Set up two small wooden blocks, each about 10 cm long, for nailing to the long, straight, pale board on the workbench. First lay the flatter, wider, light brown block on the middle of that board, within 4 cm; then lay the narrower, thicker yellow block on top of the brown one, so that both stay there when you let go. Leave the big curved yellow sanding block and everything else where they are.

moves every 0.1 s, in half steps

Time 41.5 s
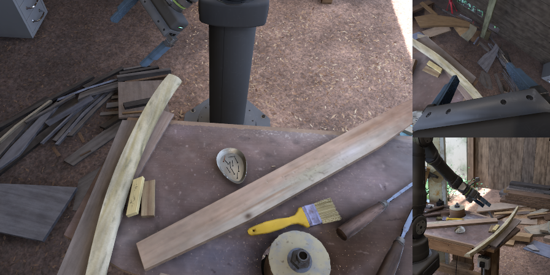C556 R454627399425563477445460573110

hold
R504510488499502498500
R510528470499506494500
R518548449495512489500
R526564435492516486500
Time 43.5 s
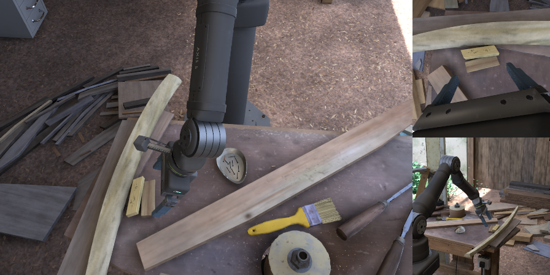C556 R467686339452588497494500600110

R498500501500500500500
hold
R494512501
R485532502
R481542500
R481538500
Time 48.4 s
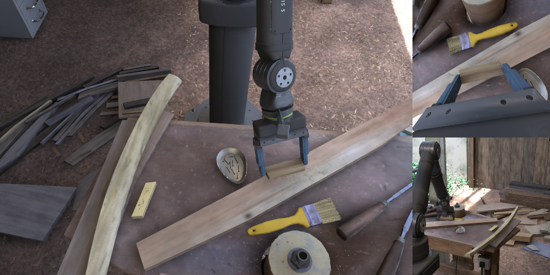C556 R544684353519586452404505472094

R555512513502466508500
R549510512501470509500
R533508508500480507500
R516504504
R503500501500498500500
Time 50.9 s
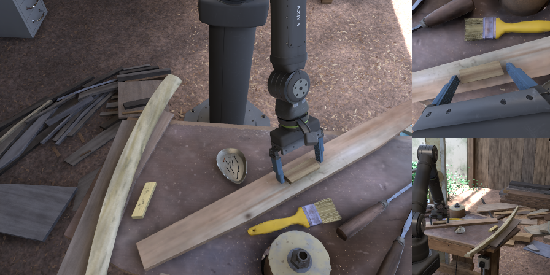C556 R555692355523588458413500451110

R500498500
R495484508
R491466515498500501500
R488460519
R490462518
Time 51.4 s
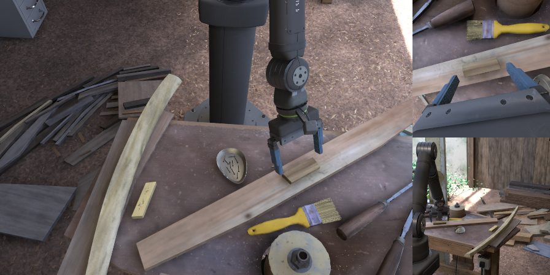C556 R553686358523587457413499451110

R494476513
hold
hold
R475496497500504500460
R448492492500510500460
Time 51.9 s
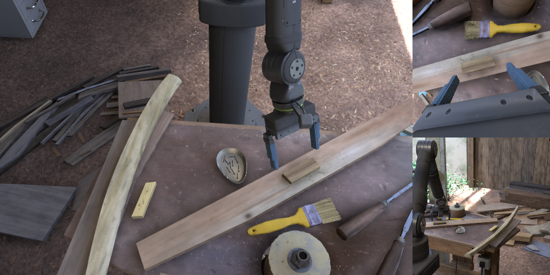C556 R549683359522587457412499453110

R423488486500516500460
R407486482500520500500
R395486482500524500460
R394490483499528498460
R394494483499528498467
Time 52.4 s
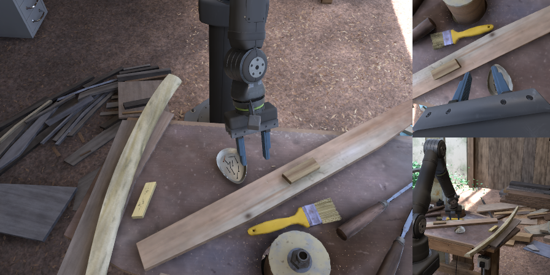C556 R523679355513587453404500473037

R391496482499530498500
R389498483497530499500
R390500485497530499500
R391502482497530499500
R394506483497528499500
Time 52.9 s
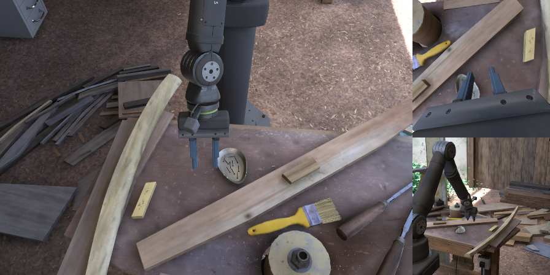C556 R493679350501586449400501500036

R390510481497528499500
R394512480497528499500
R399514480497526499500
R401514481497522499500
R422512484496516500500
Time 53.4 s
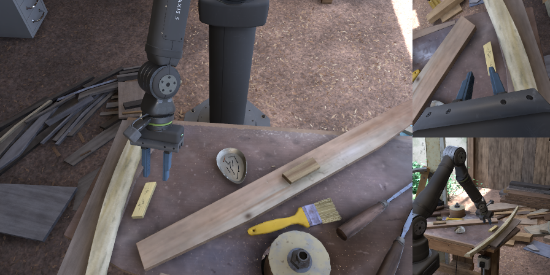C556 R465683345490585448403503523036

R449510489497510502500
R474506495498506501500
R492500498
hold
hold
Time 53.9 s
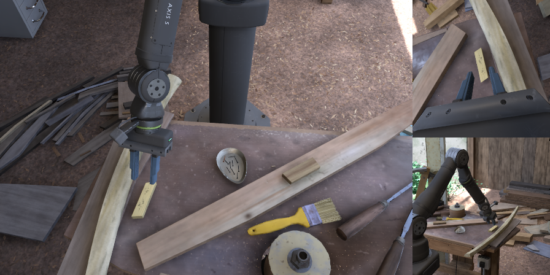C556 R460684344488584447404503527036

R500522488501500502500
R499540475502500503500
R497546472502498503500
R495538477500500504500
R496530482
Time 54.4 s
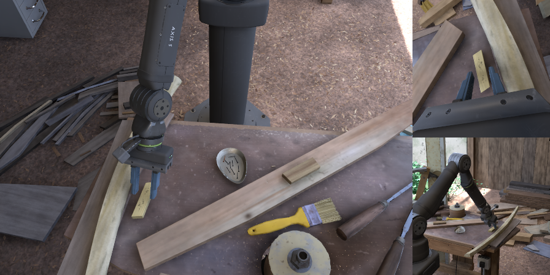C556 R459693339485584448404500527036

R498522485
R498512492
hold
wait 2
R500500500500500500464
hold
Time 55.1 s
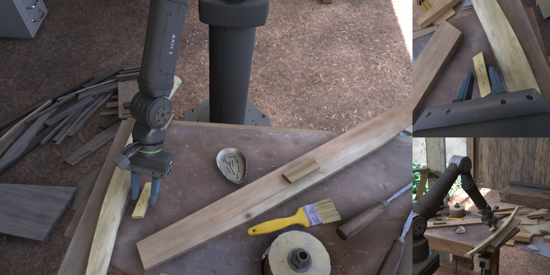C556 R458695337485584448404500527036

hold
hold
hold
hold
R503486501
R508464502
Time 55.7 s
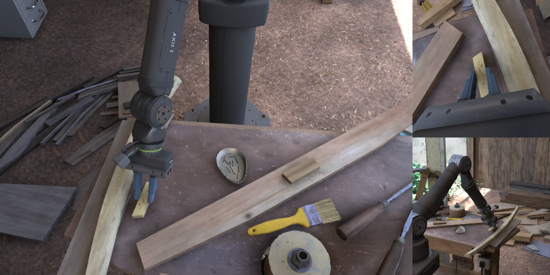C556 R459694337485584448404500527023

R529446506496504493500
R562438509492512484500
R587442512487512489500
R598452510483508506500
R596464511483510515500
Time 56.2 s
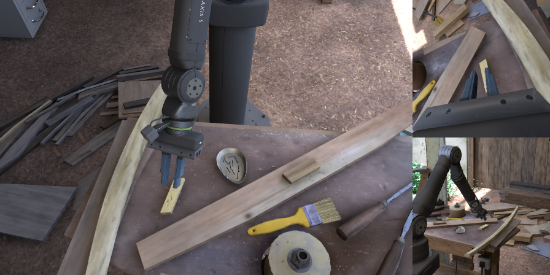C556 R479679339483578440406506534008

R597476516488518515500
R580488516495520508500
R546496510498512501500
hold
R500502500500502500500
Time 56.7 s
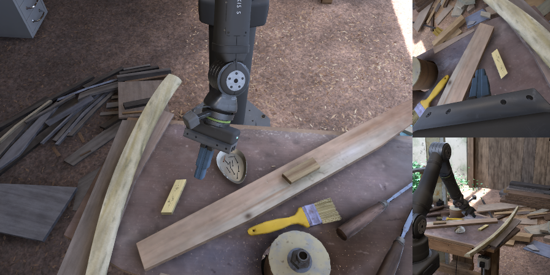C556 R492676342473574439410503544000

hold
hold
hold
R488502503507500500536
R478502506513498499500
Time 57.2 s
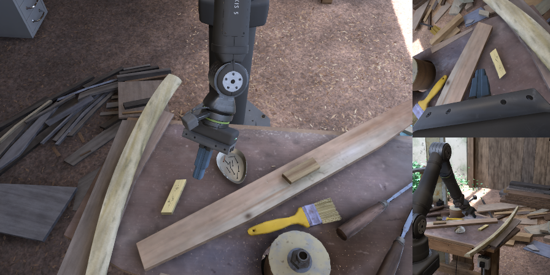C556 R491676342472576441411502545000

R475502506512496497500
R477502505512496497500
R475502506511496498500
R477504505511494498500
R477508505512494500500
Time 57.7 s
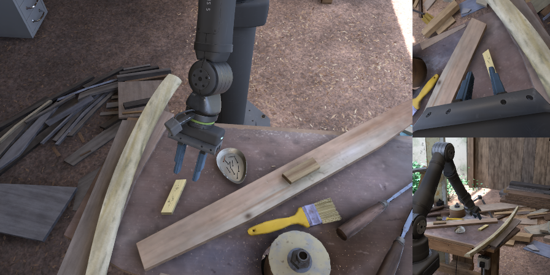C556 R484677344476583449409499541036

R477514505513494499500
R479518504514494496500
R479522501513494494500
R484524500514494492500
R487524501513494490500
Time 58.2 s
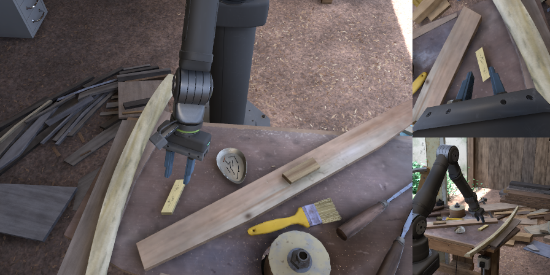C556 R479683344483590459407499535036

hold
R500504500502498499500
hold
hold
R496522490
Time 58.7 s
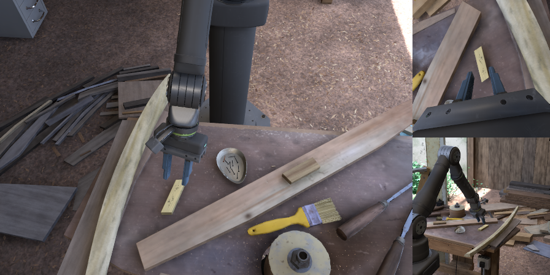C556 R478684344485591460406499534036

R493544481502498499500
R492550479
R492540484
R494532487
R496524490
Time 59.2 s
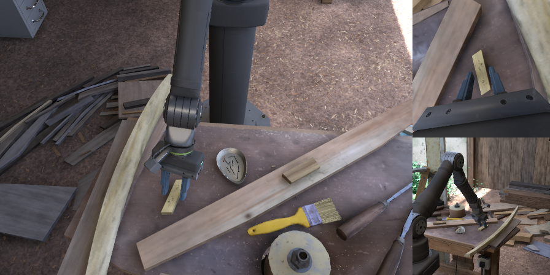C556 R476695340486591461406500533036

R499514494
hold
hold
hold
R500500500499500498464
hold
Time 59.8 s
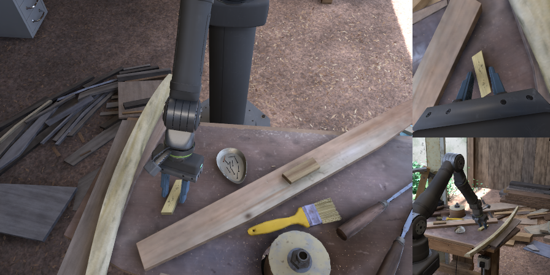C556 R476697339487591461406500533036

hold
hold
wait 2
R503486501
R505464501
R524450504500504500500
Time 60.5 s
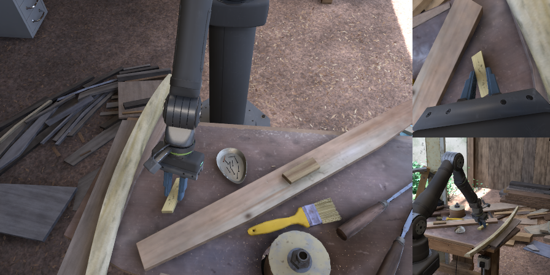C556 R477693339487591461406501533024

R554444512500512500500
R579446517502520499500
R589454518502522499500
R593466518502524499500
R599476519502526499500
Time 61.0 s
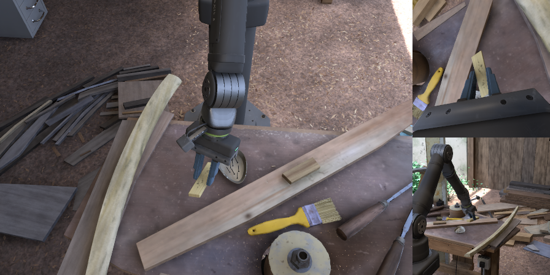C556 R497680343481591464413501549024

R599486519502528499500
R602494522502530499500
R600500521502530499500
R602502522500530500500
R600504521500528500500
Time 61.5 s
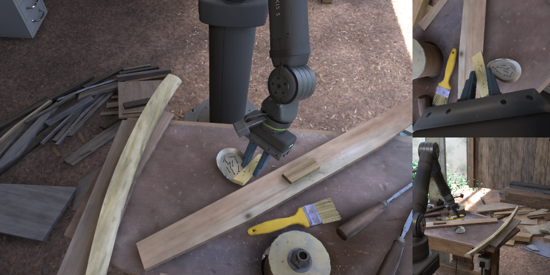C556 R524678349472592471429500571024

R601508520500526500500
R599512519500526500500
R597516520500524500500
R579516517500518500500
R561514512500512500500
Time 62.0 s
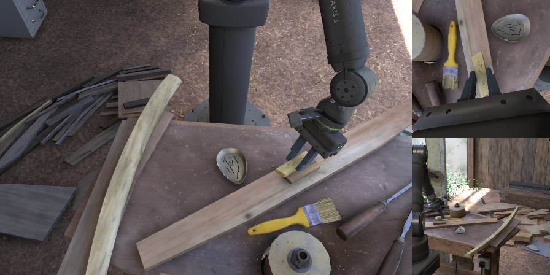C556 R550681354465591478447500585024

R536508506500506500500
R516504504
hold
R500500500500500500500
hold
R499508498500502500500
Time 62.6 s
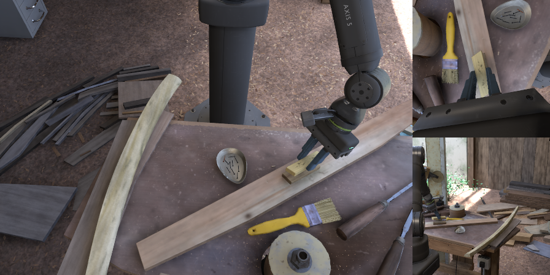C556 R555683355464591479449500586024

R497524499500506500500
R497532499501506502500
R497524499
R500512500
R500506500
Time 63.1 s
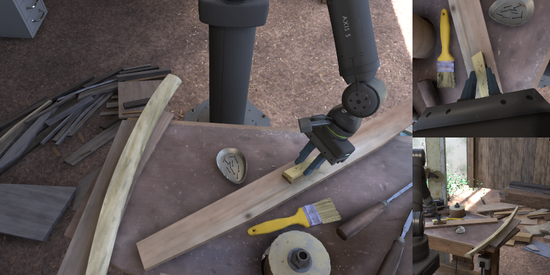C556 R555688355463591481452499588024

hold
hold
R500500500
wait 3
R500500500500500500540
R500500500500500500540
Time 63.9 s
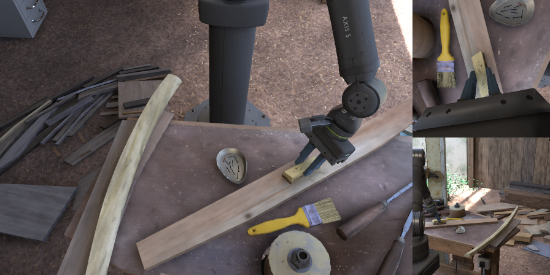C556 R555688355463591481452499588024

R500500500500500500540
R500500500500500500540
R500500500500500500540
hold
hold
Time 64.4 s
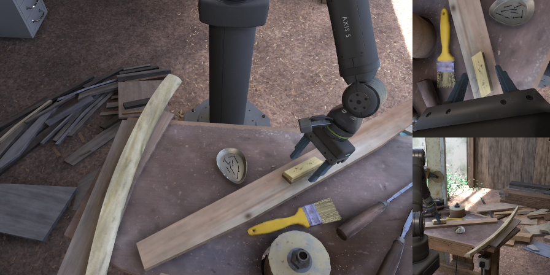C556 R555688355463591481452499588064

R505488504
R512470509
R521446511
R529426513
R531414516
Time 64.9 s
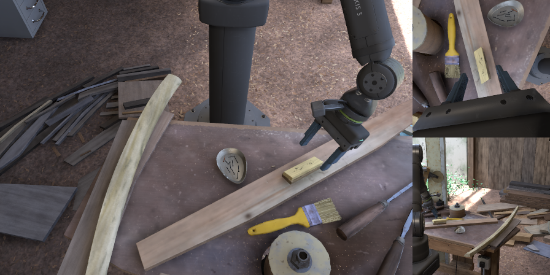C556 R559677357463591480452499588066

R528414516
R523428511
R518444510
R510468505
R504488502
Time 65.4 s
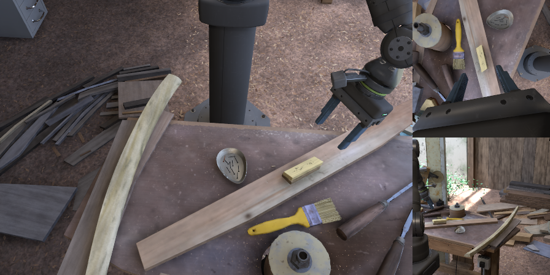C556 R565660360463591481452499588066

R500498500
hold
hold
hold
hold
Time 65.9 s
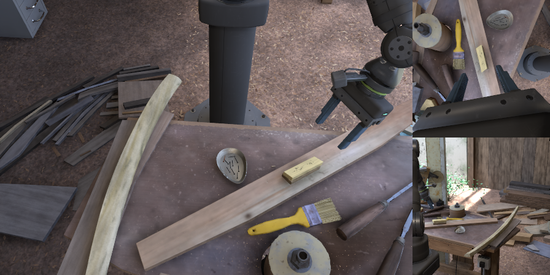C556 R565660360463591481452499588066

hold
hold
hold
hold
hold
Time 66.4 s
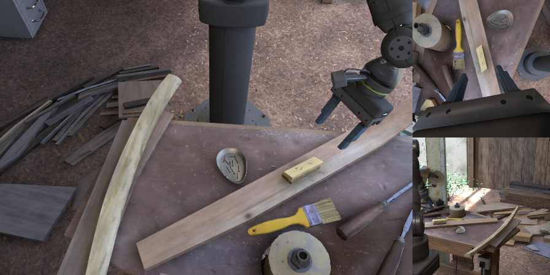C556 R565660360463591481452499588066

done
